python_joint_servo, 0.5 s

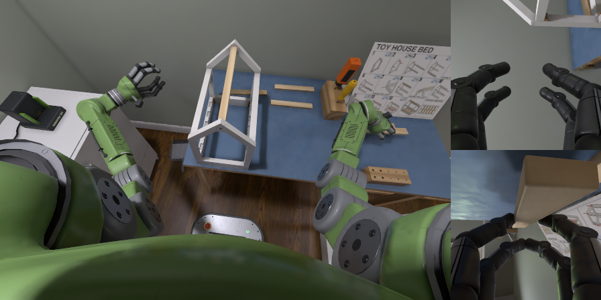R joints 25 29 11 51 -29 -69 -7, 609 -624 66, 21 -80 -56, 97 25 0, 24, tips 18 -19 147, 18 21 146, -18 4 142, -18 -6 142. L joints 42 5 35 61 119 -99 -49, 615 340 233, 76 -64 0, 0 0 -100, 40, tips 18 28 146, 18 -28 146, -18 -28 147, -18 28 147. Torso joints 661. Base. Camera 95 8 726, 43 6 -90, 13 -99 0
right.servo_j([0.443, 0.511, 0.192, 0.893, -0.510, -1.201, -0.127])
right.gripper.move(0.024)
right.move_thumb(0.018, -0.019, 0.147)
right.move_index(0.018, 0.021, 0.146)
right.move_middle(-0.018, 0.004, 0.142)
right.move_ring(-0.018, -0.006, 0.142)
left.servo_j([0.729, 0.090, 0.603, 1.067, 2.069, -1.721, -0.853])
left.gripper.move(0.040)
left.move_thumb(0.018, 0.028, 0.146)
left.move_index(0.018, -0.028, 0.146)
left.move_middle(-0.018, -0.028, 0.147)
left.move_ring(-0.018, 0.028, 0.147)
torso.move(0.661)
base.move(0.000, 0.000, 0.000)

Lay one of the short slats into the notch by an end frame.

right.servo_j([0.485, 0.369, 0.302, 1.054, -0.354, -1.156, -0.407])
right.gripper.move(0.009)
right.move_thumb(0.019, 0.001, 0.139)
right.move_index(0.018, -0.007, 0.134)
right.move_middle(-0.018, -0.009, 0.135)
right.move_ring(-0.018, 0.008, 0.135)
left.servo_j([0.729, 0.088, 0.604, 1.069, 2.070, -1.722, -0.852])
left.move_thumb(0.018, 0.029, 0.146)
left.move_middle(-0.018, -0.029, 0.146)
